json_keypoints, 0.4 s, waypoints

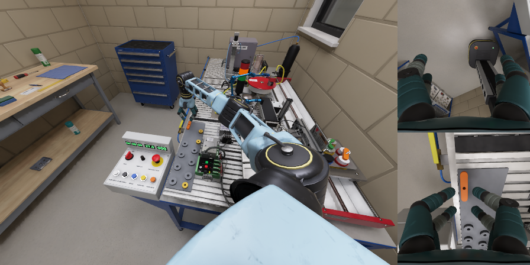R 575 -448 78, -1 1 -100, -84 -55 0, 26, tips 18 -21 130, 19 21 131, -19 21 131, -19 -21 131. L 379 300 304, 0 0 -100, 0 -100 0, 112, tips 19 66 131, 19 -66 131, -19 -66 131, -19 66 131. Base. Head -46 46. Camera 110 -58 572, 48 -50 -72, -72 -70 0
{"right": {"points": [575.6, -448.9, 198.5, 593.9, -435.6, 78.4, 555.5, -460.9, 78.5], "thumb": [18.4, -20.8, 130.4], "index": [18.6, 21.4, 130.8], "middle": [-18.6, 21.1, 130.8], "ring": [-18.6, -20.9, 130.6]}, "left": {"points": [378.8, 300.4, 424.4, 378.7, 234.6, 304.4, 378.7, 366.3, 304.5], "thumb": [18.6, 66.1, 131.0], "index": [18.6, -66.1, 131.0], "middle": [-18.6, -66.1, 131.0], "ring": [-18.6, 66.1, 131.0]}, "base": [0.0, 0.0, 0.000], "head": [-0.799, 0.800]}

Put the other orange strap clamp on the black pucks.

{"right": {"points": [574.8, -448.4, 141.4, 593.8, -435.7, 21.3, 555.7, -461.6, 21.4], "index": [18.6, 21.4, 130.7], "middle": [-18.6, 21.2, 130.7], "ring": [-18.6, -20.3, 130.5]}, "left": {"points": [379.3, 300.6, 424.2, 378.9, 234.9, 304.1, 378.9, 366.6, 304.3]}}
